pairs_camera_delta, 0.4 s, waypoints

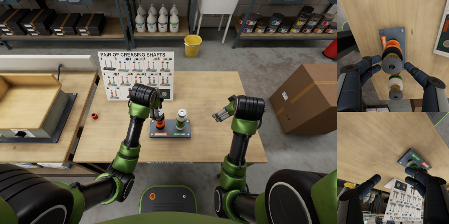R 252 3 710, -25 25 94, -75 57 -35, 52, tips 0 -35 145, 12 34 146, -12 34 146. L -50 0 766, 12 54 83, 19 -84 52, 49, tips 0 33 145, 12 -33 146, -12 -34 146. Base. Head 0 58. Camera 857, 0 -52 -85

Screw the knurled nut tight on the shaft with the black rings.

R: position x=+0 y=+0 z=+0 grip=+1 thumb thumb_x=+0 thumb_y=+0 thumb_z=+0 index index_x=+0 index_y=+0 index_z=+0 middle middle_x=+0 middle_y=+0 middle_z=+0 | L: position x=+0 y=-4 z=-7 grip=+4 thumb thumb_x=+0 thumb_y=+3 thumb_z=+1 index index_x=+0 index_y=-1 index_z=+0 middle middle_x=+0 middle_y=-1 middle_z=+0 | base forward=+0 left=+0 turn_left=+0.0
